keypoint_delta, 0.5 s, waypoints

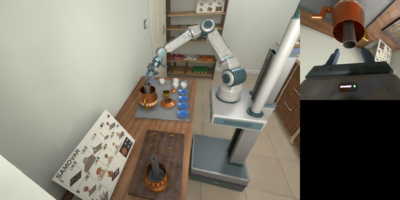R -62 573 1004, -50 83 -26, 45 -1 -89, 68. Camera 827, -5 61 79, 100 8 0

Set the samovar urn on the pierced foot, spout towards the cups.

R484557491499498502497499501
